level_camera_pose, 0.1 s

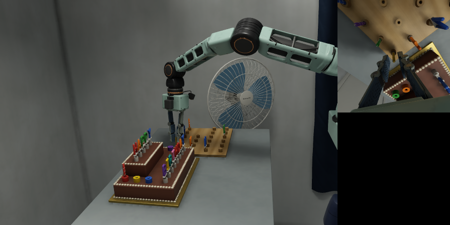R -9 469 1283, -6 99 -8, 75 0 -66, 24. Base. Camera 539, -2 27 96, 100 8 0
R498617571494599492575500434024 B500500500

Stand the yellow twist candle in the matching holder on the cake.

R498618571493599492575500434024
